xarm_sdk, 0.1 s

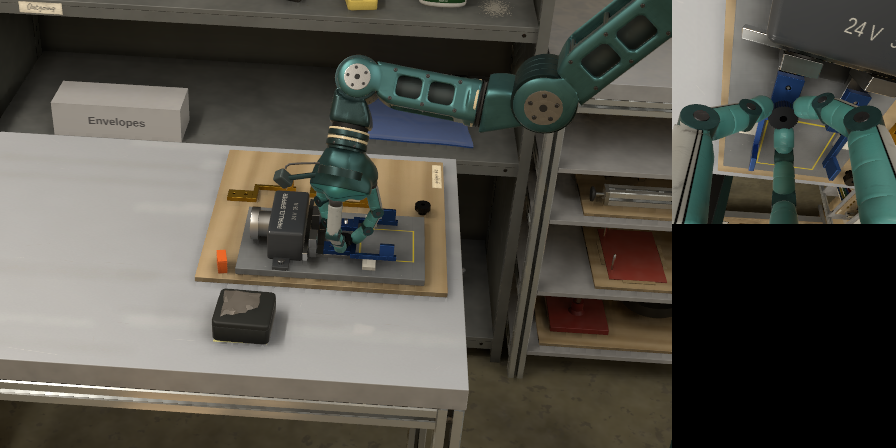R 407 353 957, 2 -7 -100, 57 -82 7, 20, tips 0 -19 152, 16 9 152, -15 9 152. Base. Camera -679 1230 1925, 65 -51 -56, -60 -80 3
arm.set_servo_cartesian([407.1, 353.3, 957.3, 176.3, 1.2, 34.6])
arm.set_gripper_position(116)
arm.move_thumb(0.0, -19.2, 151.9)
arm.move_index(15.7, 9.1, 151.7)
arm.move_middle(-15.3, 8.8, 152.1)
base.move(0.0, 0.0, 0.0)

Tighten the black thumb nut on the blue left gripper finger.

arm.set_servo_cartesian([406.2, 352.4, 958.2, 177.3, 0.2, 6.1])
arm.set_gripper_position(32)
arm.move_thumb(0.0, -9.9, 147.8)
arm.move_index(3.8, 3.1, 145.8)
arm.move_middle(-2.5, 3.0, 145.9)
